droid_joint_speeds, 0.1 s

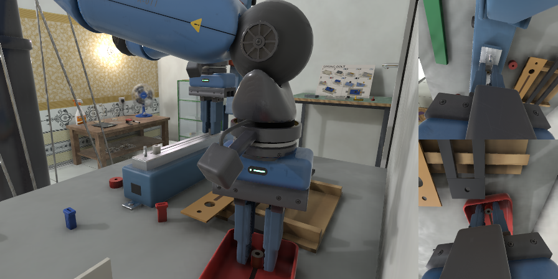R joints 14 36 38 0 -74 -93, 601 -343 23, 0 0 -100, 98 -18 0, 20. L joints -31 18 80 0 -98 98, 479 -22 93, 0 0 -100, 92 -38 0, 13. Torso joints 759. Base. Camera 601 -612 224, -20 95 -25, 98 21 1

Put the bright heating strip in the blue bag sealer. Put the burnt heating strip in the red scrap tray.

[0.00, -0.01, 0.02, 0.00, -0.01, 0.00, 0.73, 0.00, 0.00, 0.01, 0.00, 0.00, 0.00, 0.62, 0.000, 0.000, 0.000, 0.00]
